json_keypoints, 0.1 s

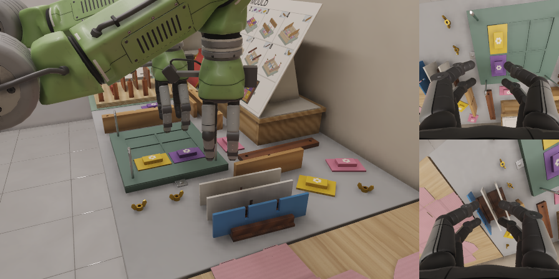R 517 -278 150, 1 0 -100, 64 77 0, 33, tips 18 -25 147, 18 25 146, -18 25 147, -18 -24 147. L 530 -93 131, 1 0 -100, 36 93 0, 51, tips 18 34 146, 18 -33 146, -18 -33 147, -18 33 146. Base. Camera 218 -659 407, 52 72 -45, 81 -59 -1
{"right": {"points": [515.9, -278.0, 270.2, 499.7, -298.8, 150.2, 533.9, -258.2, 150.3], "thumb": [18.4, -24.5, 146.7], "index": [18.4, 24.5, 146.4], "middle": [-18.4, 24.5, 146.7], "ring": [-18.4, -24.1, 146.6]}, "left": {"points": [529.2, -92.1, 250.8, 542.7, -59.5, 130.8, 517.3, -125.7, 130.9], "thumb": [18.5, 33.7, 146.3], "index": [18.4, -33.2, 146.4], "middle": [-18.4, -33.4, 146.6], "ring": [-18.4, 33.2, 146.4]}, "base": [0.0, 0.0, 0.000]}

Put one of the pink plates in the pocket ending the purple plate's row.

{"right": {"points": [519.9, -277.5, 268.2, 503.3, -298.1, 148.2, 537.5, -257.6, 148.2], "thumb": [18.4, -24.5, 146.9], "index": [18.4, 24.1, 146.1], "middle": [-18.4, 24.2, 146.1], "ring": [-18.4, -23.8, 146.3]}, "left": {"points": [533.0, -91.6, 248.6, 546.1, -59.0, 128.5, 520.7, -125.1, 128.7], "thumb": [18.5, 34.1, 146.3], "index": [18.4, -33.3, 146.3], "middle": [-18.4, -33.9, 146.5], "ring": [-18.4, 33.4, 146.3]}, "base": [41.6, 15.7, -0.096]}
